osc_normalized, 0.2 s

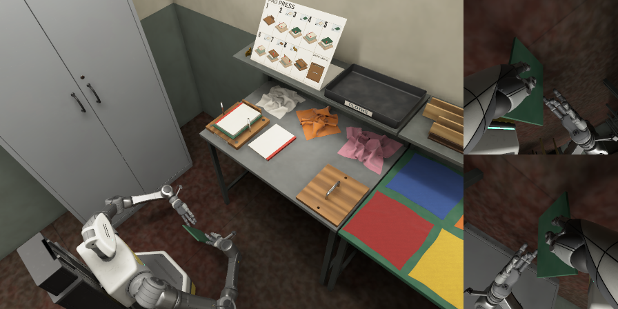R 526 -8 284, -1 98 17, -4 17 -98, 21, tips 30 104 101, 28 155 104, 6 128 133, -20 160 101. L 528 141 283, -4 -98 18, 3 18 98, 21, tips 30 -105 101, 29 -155 105, 6 -128 133, -20 -165 93. Base. Camera 152 -925 2050, 39 52 -76, 69 -71 -14

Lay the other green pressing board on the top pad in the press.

[0.029, -0.006, 0.038, -0.004, 0.000, -0.013, 0.59, 0.000, 0.000, 0.000, 0.000, 0.000, 0.000, 0.000, 0.000, 0.000, 0.000, 0.000, 0.000, 0.032, -0.001, 0.036, 0.004, 0.002, 0.014, 0.60, 0.000, 0.000, 0.000, 0.000, 0.000, 0.000, 0.000, 0.000, 0.000, 0.000, 0.000, 0.000, 0.000, 0.000, 0.000]
